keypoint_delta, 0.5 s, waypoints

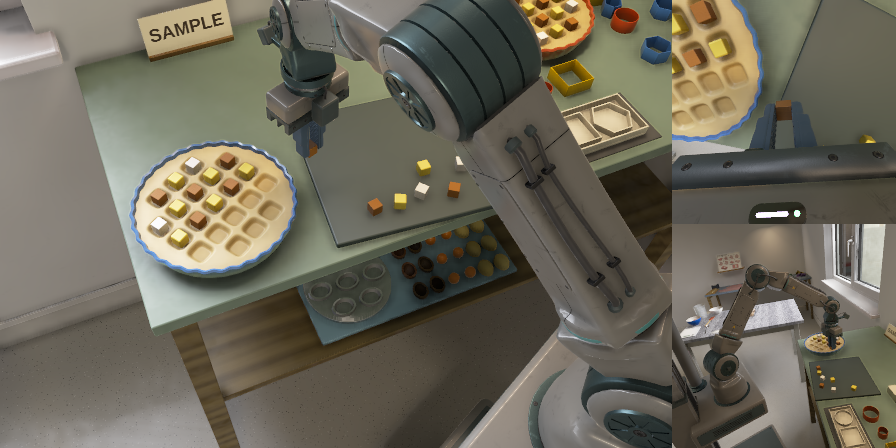R -35 735 675, -1 100 0, 73 0 68, 16. Camera 829, 0 81 58, 100 -1 0

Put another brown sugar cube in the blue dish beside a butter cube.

R373510378508500499494500499
